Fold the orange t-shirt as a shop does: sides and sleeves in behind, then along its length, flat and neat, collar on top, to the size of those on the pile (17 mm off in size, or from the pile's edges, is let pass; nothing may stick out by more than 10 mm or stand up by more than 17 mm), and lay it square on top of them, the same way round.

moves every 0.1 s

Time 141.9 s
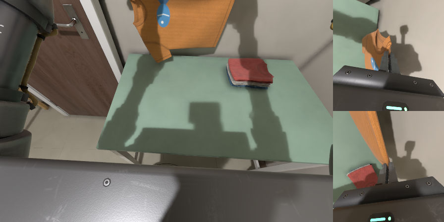C559 R569548416503587550504450587004e570505319 L471548420502586550504450586004e458507324

hold
hold
hold
hold
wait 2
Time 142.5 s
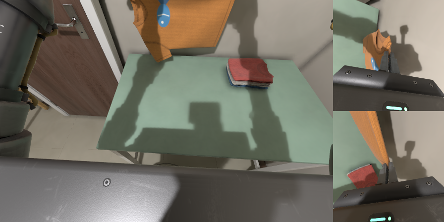C559 R569548416503587550504450586004e570505319 L471548420502587550504450586004e458507324

R500500499 L500500499
R500500497 L500500498
R500501495 L499501496
R500502493 L499502493
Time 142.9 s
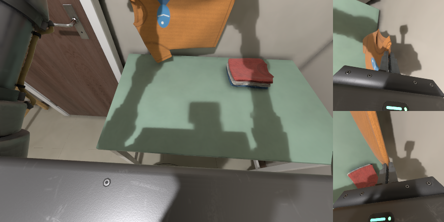C559 R569549415503587550504450586004e572504319 L471549419502586550504450586004e456506324

R499503492 L499503491
R499504490 L499503490
R499505488 L499504488
R500505486 L500505487
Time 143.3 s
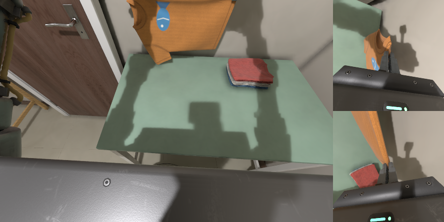C559 R569551410503586550504450586004e580501316 L471551415502586550504450586004e448502322

R500507485 L499507485
R499508484 L499508484
R499510484 L499510483
R499512483 L499512483
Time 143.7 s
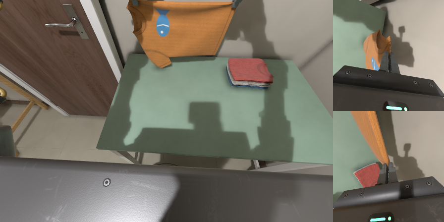C559 R568555404503586550504450586004e590499313 L471555408502586550504450586004e437499321

R499514482 L499514482
R499516482 L499516482
R499518482 L499518481
R499520481 L499520481
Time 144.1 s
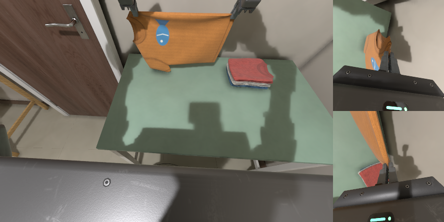C559 R568561398503586550504450586004e598500311 L470561402502586551504449586004e428499321

R499521480 L499521480
R499521479 L498521479
R499521478 L498522478
R499521477 L499522477
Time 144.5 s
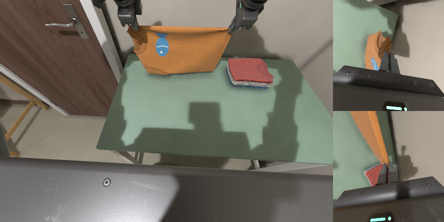C559 R568569389503586550504450586004e606503309 L470569393502586550504450586004e421502321

R499523477 L499522477e488504499
R499523477 L498522477500500500500e489504499
R499523476500500500500 L499523476e491506501
R499523476501500500500 L499523476e491507502
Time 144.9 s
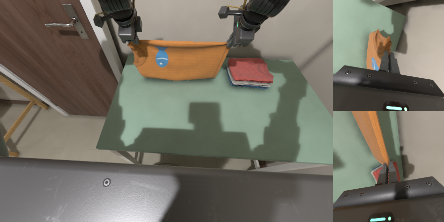C559 R567580378503586551504449586004e612506308 L470580382502586551504449586004e416504321

R499524476 L499524476501500500500e492507502
R499524476 L498524476
R499524476 L498524476
R499524475500500500500 L498524476
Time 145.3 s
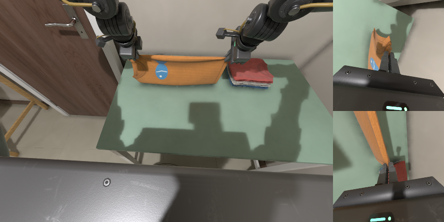C559 R567590368503586551504449586004e616510307 L469590372502586552504448586004e414507322

R499524476 L499524476500500500500
R499524476 L499523476
R499523476501500500500 L499524476501500500500
R498523476 L499523477
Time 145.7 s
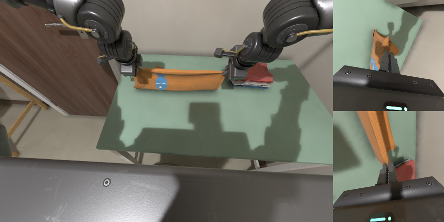C559 R566600358502585552504447585004e618514308 L469600362502585552504448585004e414511324

R498523477 L499523477e508507506
R499522479 L498522478
R499521479 L499521478
R499521479500500500500 L499521479500500500500
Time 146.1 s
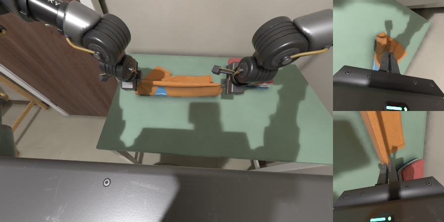C559 R566609349502585552504447585004e617519311 L468609353502585552504447585004e418515327

R499521480 L499521480
R499521481501500500500 L499521481501500500500
R499519483 L499519483
R499519483 L499518483e520510506
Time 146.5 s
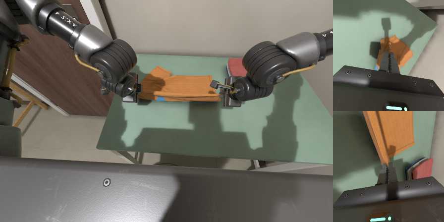C559 R566617342502585553504447584004e613524315 L468617346502585553504447584004e424521330

R499517484 L499517484e524505504
R500516485501500500500 L499516485501500500500e528501503
R500515486 L499515486e527504503
R499514486 L499514487
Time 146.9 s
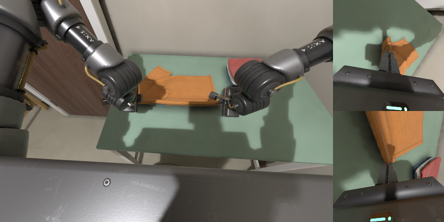C559 R565624336502584554504446584004e608530319 L468624340503584554504446584004e435522332

R499512488e483506509 L499513488
R499511490e478502509 L499511489
R499510491e477495508 L499509490
R499508492e475492507 L500508492
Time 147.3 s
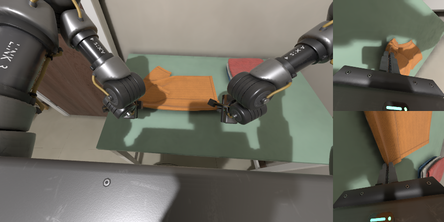C559 R565629331502584554504446584004e600530323 L467629335502584554504446584004e442527333

R499507493e474489506 L500507494e516504500
R500505495e474486505 L500505495e515500498
R501502497e480488502 L499503496e514497498
R501501498e488493501 Le511497498
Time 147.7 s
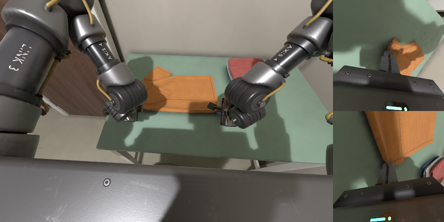C559 R565631329502584554504445584004e590526325 L467631333502584554504446584004e448528333

L500501499
R500501499
hold
hold
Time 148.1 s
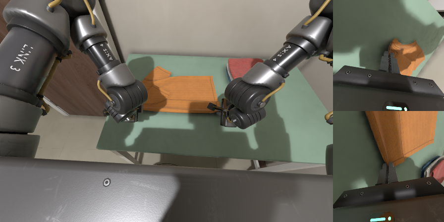C559 R565631328502584554504446584004e589525325 L467632333502584554504446584004e449527333

hold
R500499500499500500510 L500499500499500500510
R500498500498500500518e512503497 L500498500498500500518
R500498500498500500500e518503496 L500497500498500500500
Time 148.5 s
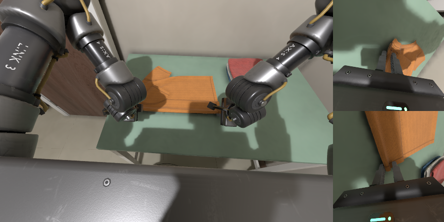C559 R565631328502585553504447585022e591525324 L467631333502585553503447585020e447527333

R500498500498500500500e517503496 L500497500498500500500
R500497500498500500500e516502496 L500498500498500500500
R500498499497500500500e514504496 L500498499498500500500
R500498499497500500500e517502495 L500498499496500500500
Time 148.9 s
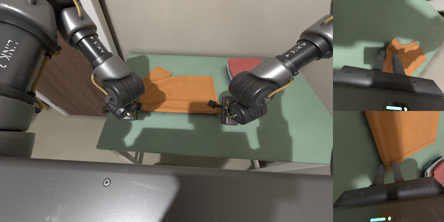C559 R565630328502587550504450587022e598526323 L467630332502587550504450587022e443525333

R500498499496500500500e517501494 L500498498495500500500
R500495497495500500500e517500493 L500496498495500501500
R500493496495500500500e515497493 L500493496495500501500
R500491496494500501500 L500490496495500500500
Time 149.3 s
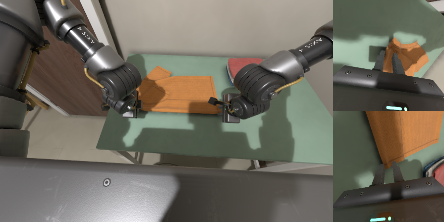C559 R565628327502590544504456590022e605526320 L467628332501590544504456590022e436522332

R500488496494500501500 L499488495494500500503
R499484496493500500500 L499485496493500500500
R499483497493500500504 L500483497493500500500
R499482500494500501500 L500481500493500500500
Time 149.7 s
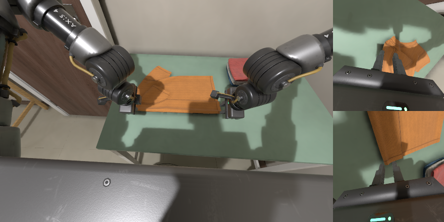C559 R565621326502594534504465594022e610520316 L467621330502594535504465594025e429516329

R500481503494500501505 L501481504494500500503e483480489
R501482508496500500500 L503480511496500500500e486482490
R500484511497500500500 L505480517497500500500
R500486514497500500500 L506482521496500500500
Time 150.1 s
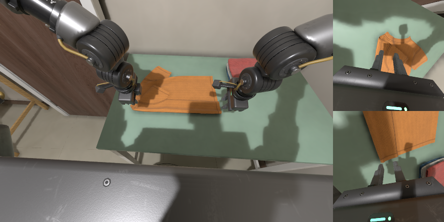C559 R565615329501596530504470595027e614514311 L468614334501596529504471595028e422509325

R500487516496500500504 L507485523496500500504
R500490517496500500500 L509489526496500500500
R500494519495500500500 L511493528495500501500
R500496521494500501500 L513495530495500501500
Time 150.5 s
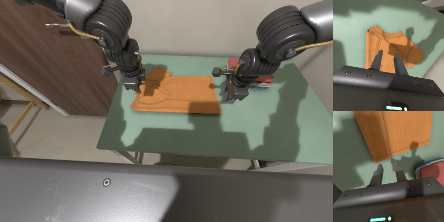C559 R565611336501597523504477597031e615512309 L472609345501597523504477597032e421508325

R500497523494500501505e495499502 L514496531495500500504e513503503
R500497524494500500500 L514497533495500500500e516504504
R499497524495500500500 L514498533495500500500e519505505
R499498524495500500500 L514498533495500500500
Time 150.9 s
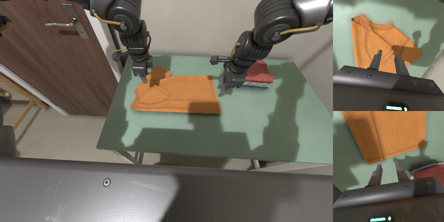C559 R565609347501599514504486599036e612512311 L478608360501599514504486599036e427509326

R500499524495500500503 L513499532496500500503
R500500523495500500500 L513500531496500500500
R499501521496500500500 L511502530496500500500
R499502520497500500500 L510503528497500501500
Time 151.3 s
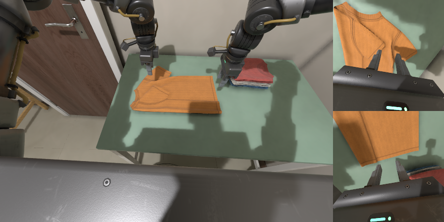C559 R564609356501600507504493600039e607513314 L483608373501600507504493600039e438514329

R500503519497500500500 L509505526497500501500
R500504517497500500500 L509505524497500500500
R500504516498500500503 L508506523497500500503
R500503514498500500500 L506505520498500500500
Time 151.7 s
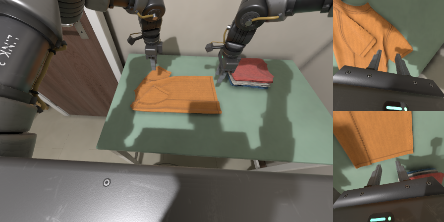C559 R564611364500600503504497600039e601516318 L487610383500600502505498600039e450521331

R500503512498500500500 L505506517e523522503
R500503510 L504505514499499500500
R500502508499500500500 L503504511
R500501505 L502502508499500500500
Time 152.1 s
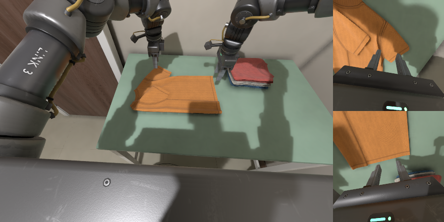C559 R564612367500600501504499600042e598518320 L488612388500600500504500600042e459528331

R500501503 L502501504
hold
L500500501
hold
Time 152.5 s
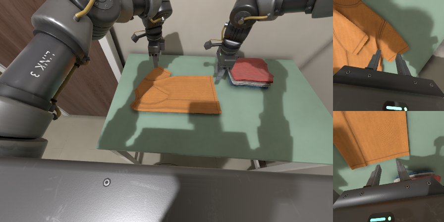C559 R564612368500600500504500600042e597518321 L488612389500600500504500600042e462530331

hold
hold
B504500500
B516500500
B531500500
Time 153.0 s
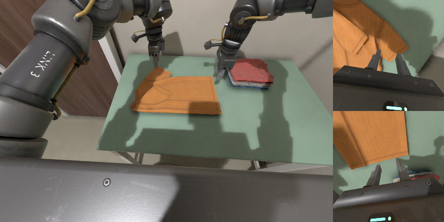C559 R564612369500600501504499600042e597518322 L489612390500600501504499600042e462530333

L500503504 B539500500
B537500500
R500501500499500500500 B524500500
hold
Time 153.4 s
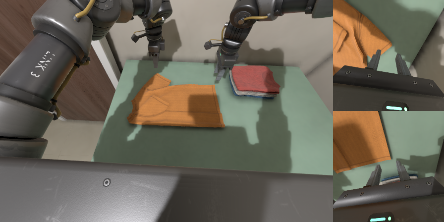C560 R564613367500600500504500600042e597518319 L488613389500600499504501600042e462530329

hold
hold
hold
hold
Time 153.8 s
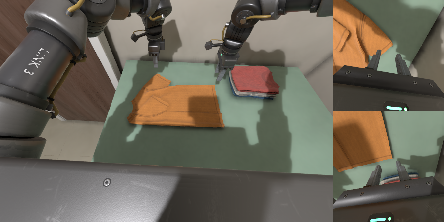C559 R564611367500600501504499600042e598518321 L489610389500600501504499600042e461529333

hold
hold
hold
hold
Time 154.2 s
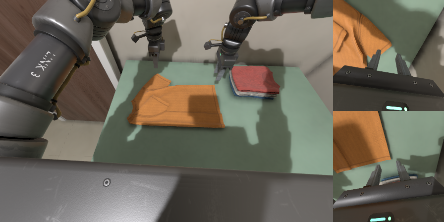C559 R564613368500600499504501600042e596518319 L488613389500600499504501600042e462530330

hold
R500502501 L500502501
R500506502 L500506503
R500508501 L500508501499500500500
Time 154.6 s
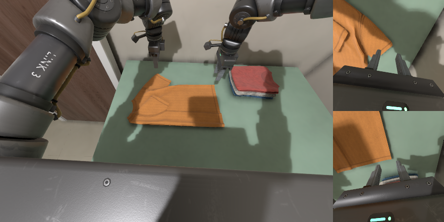C559 R564613368500600500504500600042e597519321 L488613389500600500504500600042e462531331

R500509500e502511503 L499509500
R500511500e504516504 L499512500499500500500
R500515501 L500516501
R500518501 L500518502499500500500
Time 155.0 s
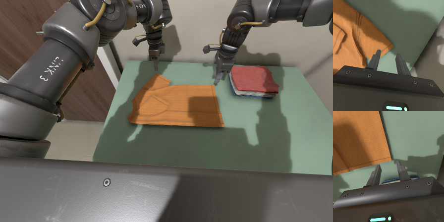C559 R564618369500600500504500600042e597524322 L488618390500600498504502600042e464535332

R500519501 L499518501499500500500
R500518500 L499518501499500500500
R500518500 L500518501499500500500
R500517501 L501518501499500500500
